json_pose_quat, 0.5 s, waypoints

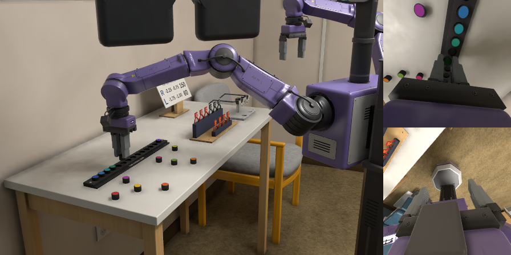R 416 -79 1094, 0 0 -100, 0 -100 0, 94. L 399 696 856, -1 -1 -100, 86 50 -1, 20. Base. Camera -726 1169 1309, 80 -53 -30, -56 -83 -2
{"right": {"position": [0.416, -0.079, 1.094], "rotation": [0.000, -1.000, 0.000, -0.001], "gripper": 0.094}, "left": {"position": [0.399, 0.696, 0.856], "rotation": [0.001, -0.498, -0.867, 0.005], "gripper": 0.020}, "base": [0.000, 0.000, 0.000]}

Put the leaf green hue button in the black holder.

{"right": {"position": [0.416, -0.080, 1.094], "rotation": [0.000, -1.000, 0.000, 0.000]}, "left": {"position": [0.401, 0.708, 0.853], "rotation": [0.000, -0.497, -0.868, 0.000], "gripper": 0.000}}
